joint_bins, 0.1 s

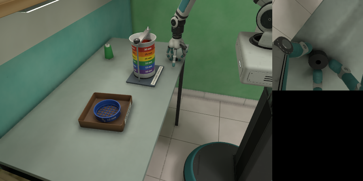R joints 38 51 101 0 28 -24, 475 -322 17, 0 0 -100, 97 -25 0, 41, tips 0 -29 146, 113 -36 129, 17 23 146, -17 23 146, -109 -36 132. Torso joints 866. Camera 317 869 671, 29 -74 -61, -95 -32 -6

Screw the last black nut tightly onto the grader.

128 128 128 128 128 128 60 128 130 128 128 128 128 126 126 128 129 126 128 128 128 129 128
